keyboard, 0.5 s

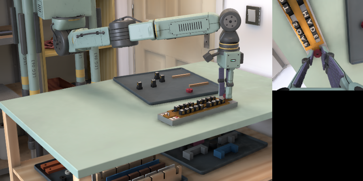R 299 486 1465, 0 100 0, -18 0 98, 23. Base. Camera 534, -1 31 95, 100 2 0

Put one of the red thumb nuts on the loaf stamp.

> e4 z10
